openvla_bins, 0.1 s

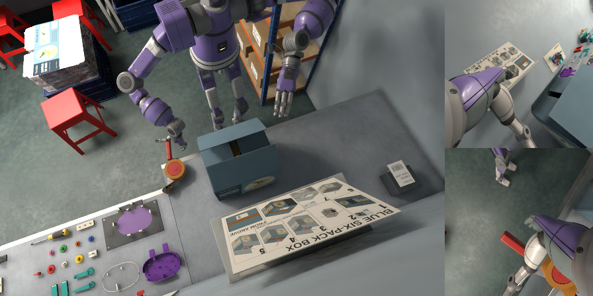R -295 -21 1356, -73 39 55, 64 14 75, 96, tips 15 -36 106, 21 130 107, 4 130 108, -13 131 104. L 209 -161 927, -3 71 71, 23 -68 69, 96, tips 15 36 106, 21 -130 107, 4 -130 108, -12 -131 104. Base. Camera 2097, -8 -34 -94

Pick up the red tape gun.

126 129 128 127 122 135 255 128 128 128 128 128 128 128 128 128 128 128 128 128 128 128 128 128 128 255 128 128 128 128 128 128 128 128 128 128 128 128 128 128 128
